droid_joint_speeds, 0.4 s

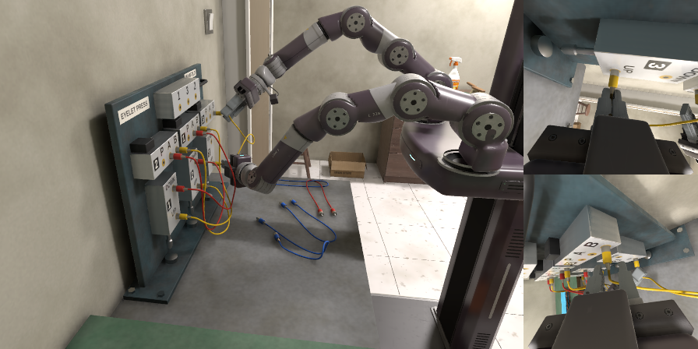R joints -2 52 -7 82 -102 -29 134, 695 -60 291, 62 50 -60, -1 -76 -65, 26. L joints -4 74 20 49 -57 -59 114, 693 -21 137, 63 -77 -14, 0 -18 98, 5. Torso joints 687. Base. Camera 430 1015 592, 13 -90 -42, -99 -14 0

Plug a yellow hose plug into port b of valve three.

[0.00, 0.00, 0.00, 0.00, -0.01, 0.00, 0.01, 0.73, -0.01, 0.02, -0.01, -0.02, 0.00, 0.01, 0.01, 1.00, 0.000, 0.000, 0.000, 0.000]
